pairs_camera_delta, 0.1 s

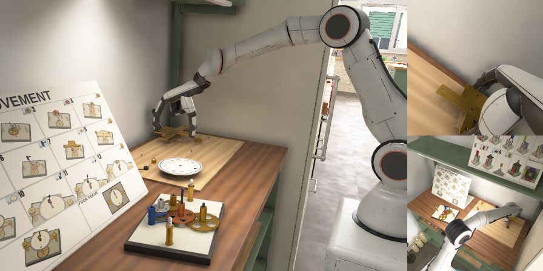R -105 -22 1232, -9 95 30, -93 -18 31, 114, tips 21 -1 177, 34 134 178, 9 135 178, -14 60 80, -31 59 72. Camera 390, 7 -96 -29

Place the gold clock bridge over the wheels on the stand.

position x=+1 y=-4 z=-4 rotation rx=+0.0 ry=+0.0 rz=+0.1 grip=-14 thumb thumb_x=+0 thumb_y=+16 thumb_z=+1 index index_x=-1 index_y=-8 index_z=+1 middle middle_x=+0 middle_y=-7 middle_z=+0 ring ring_x=+0 ring_y=+0 ring_z=+0 little little_x=+1 little_y=+0 little_z=+0
